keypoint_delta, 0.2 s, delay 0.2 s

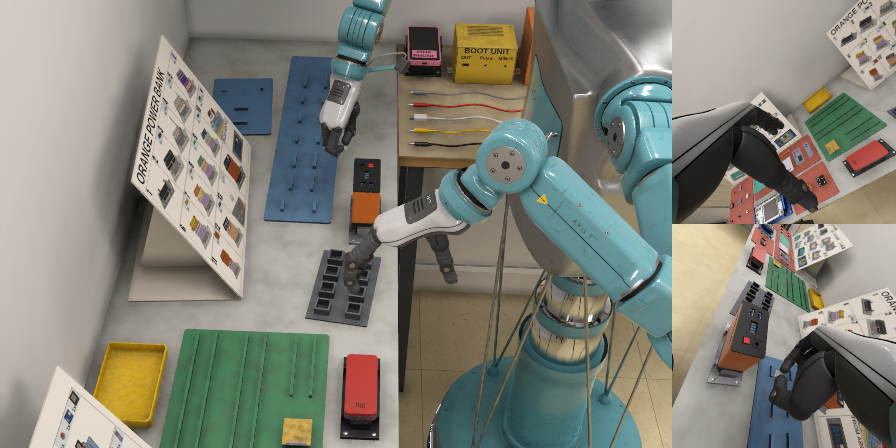R 19 1064 1374, 4 100 7, -50 8 -86, 1, tips 18 34 107, 19 56 108, 6 45 63. L 88 817 806, 0 100 0, 100 0 5, 96, tips 15 12 123, 21 -106 124, 4 -106 125. Base. Camera 1997, 1 67 74, 100 -1 0

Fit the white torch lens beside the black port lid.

R527494467488500499502500504t500505498i501495498m500500500 L500501500500499500500499500 B500500500
